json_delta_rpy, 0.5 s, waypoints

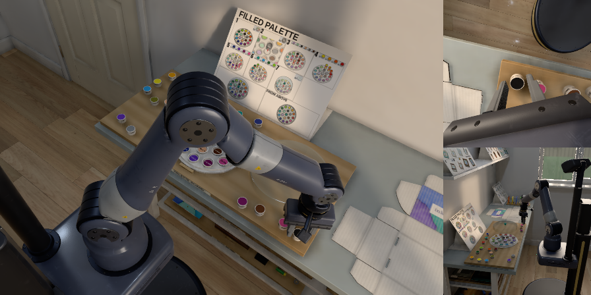R 348 -359 49, 0 0 -100, -50 87 0, 38. Base. Camera -134 -400 867, 55 34 -76, 58 -81 6

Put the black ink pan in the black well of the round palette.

{"arm": {"position": {"x": 0.7, "y": 0.3, "z": -6.3}, "rotation": {"roll": 0.0, "pitch": -0.1, "yaw": 0.0}, "grip": 0.00}, "base": {"forward": 0.1, "left": -0.1, "turn_left": 0.0}}
